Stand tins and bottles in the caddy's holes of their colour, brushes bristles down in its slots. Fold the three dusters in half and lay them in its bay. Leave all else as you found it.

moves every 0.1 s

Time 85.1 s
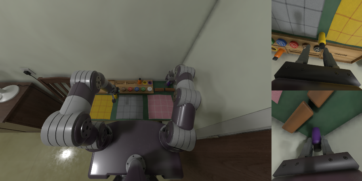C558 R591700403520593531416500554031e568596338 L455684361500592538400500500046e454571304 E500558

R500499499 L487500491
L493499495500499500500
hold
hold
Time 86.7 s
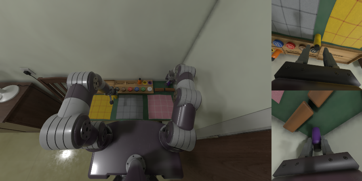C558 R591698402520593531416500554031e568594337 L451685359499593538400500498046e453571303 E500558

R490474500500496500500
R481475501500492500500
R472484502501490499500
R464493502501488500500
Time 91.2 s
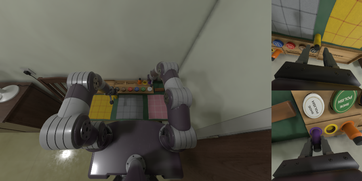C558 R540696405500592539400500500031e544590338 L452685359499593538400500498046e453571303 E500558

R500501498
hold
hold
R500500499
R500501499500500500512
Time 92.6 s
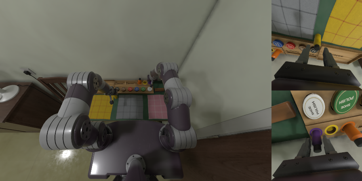C558 R540698405500592539400500500043e544591338 L452685359499593538400500498046e453571303 E500558

R500498498 L500504501
R500496497 L499507502
R500494497 L499510503
R500492496 L499513504
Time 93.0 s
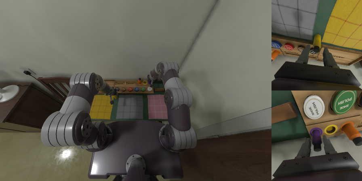C558 R540696404500592539400500500043e544589338 L451689360499593538400500498046e453574304 E500558

R500490495 L500513505
R500488494 L500513504
R500486494 L500513504
R500486494 L500513504
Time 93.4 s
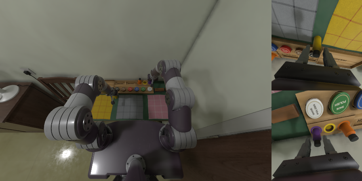C558 R540691402500592539400500500043e544584336 L451695363499593538400500498046e452581307 E500558

R500486494 L500511504
R500486492500501501500 L500508503
R501486491499503501500 L500504501
R502487490497506502500 L500501500
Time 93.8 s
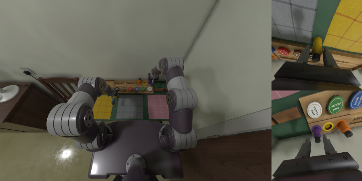C558 R541685399501592538400499503043e544578333 L451699364499593538400500498046e452585308 E500558

R503488489497508503500 L500499500501500501497
R506491488497510504500
R508495486496511504500 L500499498500500500497
R508498487495512504500
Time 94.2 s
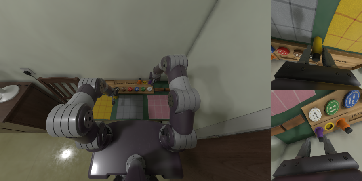C558 R543682394501594533402494519043e545574331 L451699365499592538400500498040e453585308 E500558

R508501486495513504500 L500499499500500500497
R509502487495514505500
R510503486495514505500 L500499499500500500497
R509503486494515505500
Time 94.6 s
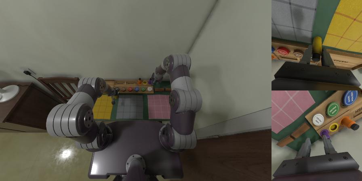C558 R547683388500597525409490541043e548573331 L451699365499592538400500498034e453585308 E500558

R509503486494515506503 L500500499500500500497
R509503487494516506500
R509503487494516506500 L500500499500500500497
R509503487494516506500
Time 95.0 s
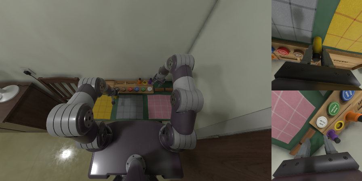C558 R551685382496599517423487563046e551573331 L451699365499592538400500498031e452585308 E500558

R509504486494516505500
R509503486494517505500
R508502487494517506500
R508503487494516506500
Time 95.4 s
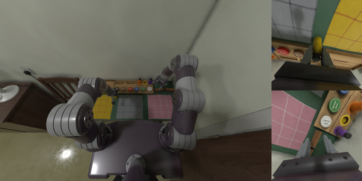C558 R555686377492599510441487579046e556573331 L451699365499592538400500498031e452585308 E500558

R508503487494515506503
R508503487495515505500
R508503487495515505500
R508503487495515505500
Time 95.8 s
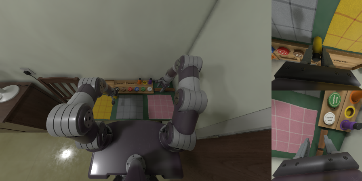C558 R559688371484599504465491593049e561574331 L451699365499592538400500498031e452585308 E500558

R508504487495514505500
R508505488495512505500
R507507489496512504500
R505509491496511503500
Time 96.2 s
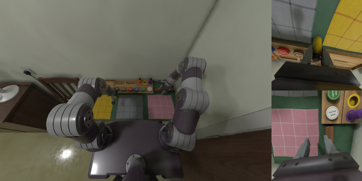C558 R562691367478598500484496599049e566576330 L451699365499592538400499498031e452585308 E500558

R504510493497509503500
R502510495497507503500
R501509497498505502500
R500507498499503501500
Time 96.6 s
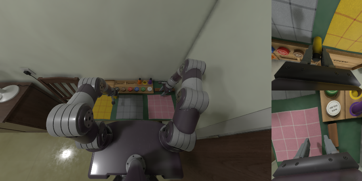C558 R563696365474597499494500600049e568580331 L451699365499593538400499498031e452585308 E500558

R500505498
R500503499
hold
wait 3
L500498499
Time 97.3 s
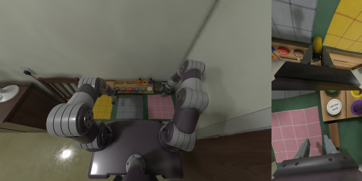C558 R563697365474597499495500600049e569582332 L451699365499593538400499498031e452585308 E500558

L500496499
L500492500
L500487499
L501480499
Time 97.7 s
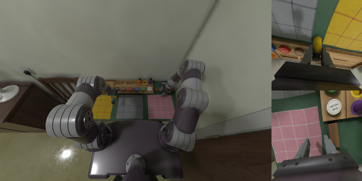C558 R563697365474597499495500600049e569582332 L451695364499593538400500498031e452582308 E500558

L503476500
L511476503
L521480507500501500500
R500500499 L531488510500503500500
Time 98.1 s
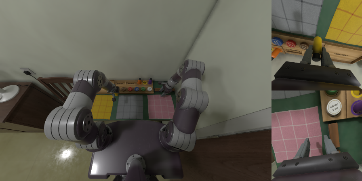C558 R563697365474597499495500600049e569582332 L456686366499592538400499499031e455573308 E500558

L536496511500503500500
L539499512500503500500
L539499512500504499500
L539500511500505499500
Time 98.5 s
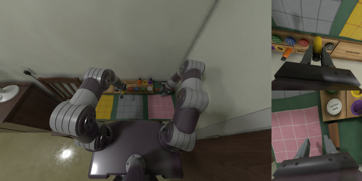C558 R563697365474597499495500600049e569582332 L473685372501593538400499504031e464574312 E500558

L539500512501505499500
L539500512501505499500
L539499512500505500500
Re500501500 L539499512500505500500e523504514
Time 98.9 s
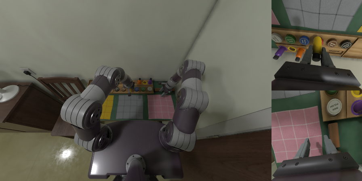C558 R563697365474597499495500600049e569582332 L491685377503593537401499511031e474577316 E500558

L539499512501505499500
L538500512501505499500
L538500512500505499500
L539499513500504499500
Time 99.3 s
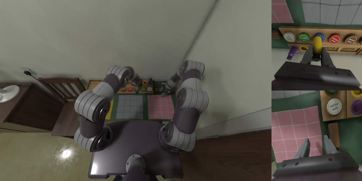C558 R563698365474597499495500600049e568583332 L506686382506593537402499517031e483581321 E500558

L537499514501504499500
L532499519501504499500
L527499526500504500500
L518499531500503500500
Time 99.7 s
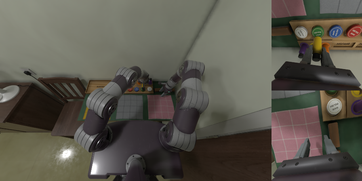C558 R563698365474597499495500600049e568583332 L522686390508593537403500523031e490589325 E500558

L511499533501502499500
L505502529
L502506524
L500509514
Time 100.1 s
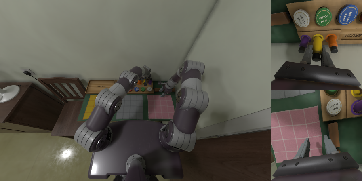C558 R563698365474597499495500600049e568582331 L527688404509593536403500526031e492601330 E500558

L499510506
L498507502
L498502500
L498500499
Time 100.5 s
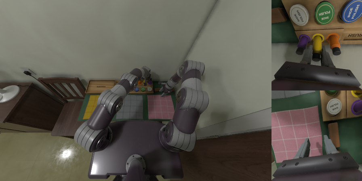C558 R563698365474597499495500600049e568582331 L528691406510592537403500526031e491605331 E500558

hold
hold
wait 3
L498498499
hold
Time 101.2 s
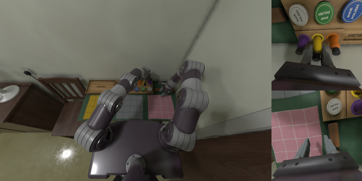C558 R563698365474597499495500600049e568583331 L527691406510592537403500526031e491605331 E500558

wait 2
L498499499
L498500499
L499501499
L499501498
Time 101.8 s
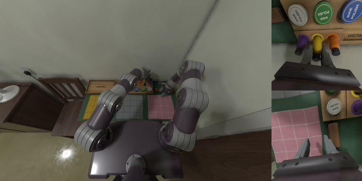C558 R563698365474597499495500600049e568583331 L527692406510592537403500526031e491606331 E500558

L499503498
L499504499
L499505499
L499504499
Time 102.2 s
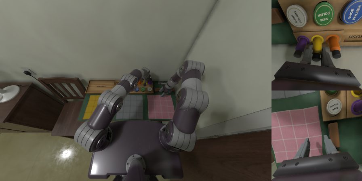C558 R563698365474597499495500600049e568583331 L527694406510592537403500526031e491608332 E500558

L499504499
L499503499
L499502498
L499501498
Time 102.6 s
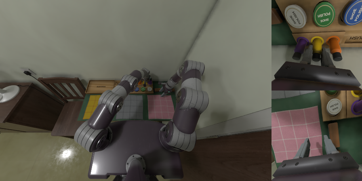C558 R563698365474597499495500600049e568583331 L527696406510592537403500526031e491609332 E500558

hold
hold
L498500499
L498501499500500500509
hold
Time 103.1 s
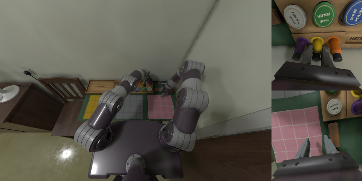C558 R563698365474597499495500600049e568583331 L527697406510592537403500526040e491610332 E500558

L499500498
hold
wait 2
L499498498
L498495497
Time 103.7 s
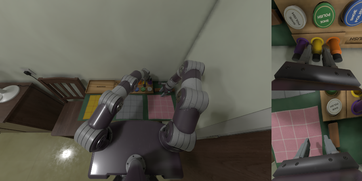C558 R563698365474597499495500600049e568583331 L527697406510592537403500526040e491610332 E500558

L498490496
L498485494
L497480491
L496474489
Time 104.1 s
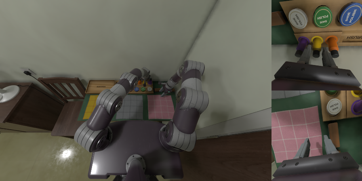C558 R563698365474597499495500600049e568583331 L527692404510592537403500526040e491602330 E500558

L494471486
L491473483
L485481479
L479489476499501501500
